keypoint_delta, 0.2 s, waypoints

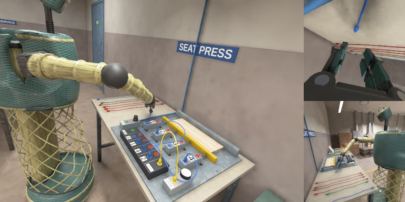R 50 541 1218, 8 56 83, -100 0 10, 42. Base. Camera 649, 5 38 92, 99 -12 0

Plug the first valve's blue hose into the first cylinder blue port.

R502514505487497502515497499 B500500500
